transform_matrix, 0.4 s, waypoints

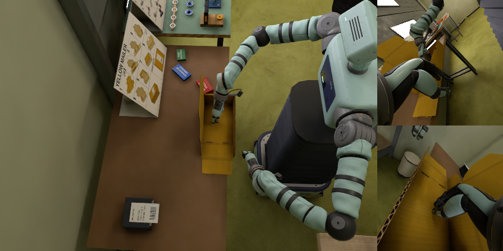R 513 26 846, 3 7 -100, 37 93 7, 3, tips 13 31 105, 18 48 105, 4 47 105. L 379 235 870, 8 -24 -97, -36 90 -25, 29, tips 13 -19 104, 17 -60 105, 3 -60 105. Base. Camera 564 685 2183, 6 -42 -90, -100 -4 -4
right matrix: -0.929 0.369 0.028 0.513 0.370 0.927 0.066 0.026 -0.002 0.072 -0.997 0.846; gripper: 0.003; thumb: 0.013 0.031 0.105; index: 0.018 0.048 0.105; middle: 0.004 0.047 0.105
left matrix: -0.928 -0.363 0.085 0.379 -0.373 0.897 -0.237 0.235 0.010 -0.252 -0.968 0.870; gripper: 0.029; thumb: 0.013 -0.019 0.104; index: 0.017 -0.060 0.105; middle: 0.003 -0.060 0.105
base: 0.000 0.000 0.000

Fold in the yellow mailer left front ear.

right matrix: -0.929 0.369 0.028 0.513 0.370 0.927 0.066 0.026 -0.002 0.071 -0.997 0.846; middle: 0.004 0.048 0.104
left matrix: -0.994 -0.102 0.036 0.385 -0.108 0.936 -0.336 0.215 0.000 -0.338 -0.941 0.850; gripper: 0.031; thumb: 0.013 -0.018 0.104; index: 0.018 -0.061 0.105
